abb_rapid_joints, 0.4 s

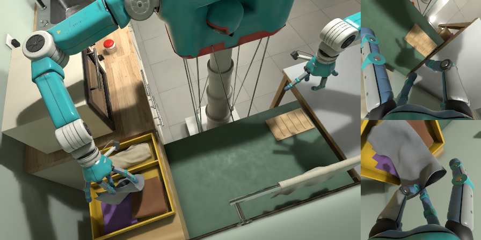R joints 18 84 -28 98 76 -49 14, 488 -520 1121, 53 6 -85, 84 8 53, 0, tips 0 -8 125, 75 0 122, 0 3 127, -75 0 122. L joints 39 59 -55 136 63 -95 79, 297 241 1071, 4 1 -100, -100 -2 -4, 28, tips 0 21 123, 96 0 109, 0 -21 123, -93 0 112. Torso joints 666. Base. Camera 676 -258 1773, -48 0 -88, 25 96 -14
T_ROB_R: MoveAbsJ [18.4,83.7,-27.8,98.3,76.4,-48.9,14.0], vmax, fine, tool0;
T_ROB_R: g_MoveTo 0.0;
T_ROB_R: Set_thumb [0.0,-7.6,124.7];
T_ROB_R: Set_index [74.6,0.0,121.9];
T_ROB_R: Set_middle [0.0,3.4,126.8];
T_ROB_R: Set_ring [-75.5,0.0,122.1];
T_ROB_L: MoveAbsJ [39.4,59.0,-55.4,136.4,62.7,-95.0,79.1], vmax, fine, tool0;
T_ROB_L: g_MoveTo 28.2;
T_ROB_L: Set_thumb [0.0,20.8,123.1];
T_ROB_L: Set_index [96.3,0.0,108.5];
T_ROB_L: Set_middle [0.0,-20.7,123.0];
T_ROB_L: Set_ring [-92.6,0.0,111.7];
Set_torso [665.7];
Set_base [0.0,0.0,0.0];

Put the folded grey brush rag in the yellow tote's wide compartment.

T_ROB_R: MoveAbsJ [19.5,82.4,-28.5,97.4,75.0,-49.3,14.1], vmax, fine, tool0;
T_ROB_R: Set_thumb [0.0,14.5,110.0];
T_ROB_R: Set_index [74.7,0.0,121.9];
T_ROB_R: Set_middle [0.0,-30.5,103.5];
T_ROB_R: Set_ring [-75.8,0.0,121.6];
T_ROB_L: MoveAbsJ [39.4,58.9,-55.4,136.3,62.7,-95.0,79.1], vmax, fine, tool0;
T_ROB_L: g_MoveTo 27.7;
T_ROB_L: Set_thumb [0.0,20.3,123.0];
T_ROB_L: Set_index [95.7,0.0,108.1];
T_ROB_L: Set_middle [0.0,-20.6,123.1];
T_ROB_L: Set_ring [-96.0,0.0,108.0];
